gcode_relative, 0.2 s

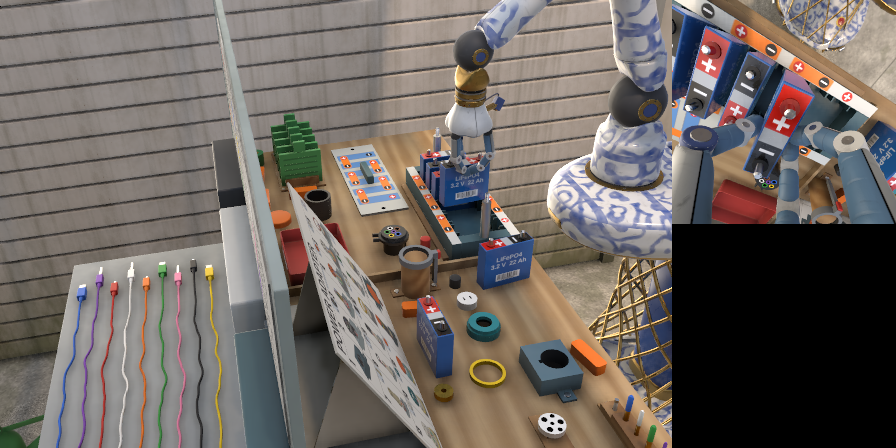R 418 -2 137, 0 -3 -100, -1 100 -3, 17, tips 0 -30 147, 10 8 142, -1 8 145. Base. Camera 873 1210 838, -12 -83 -54, -98 18 -5

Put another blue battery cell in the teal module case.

G91 G1 X0.6 Y-0.3 Z-0.9 A-0.2 B-0.1 C-0.5 S2.5
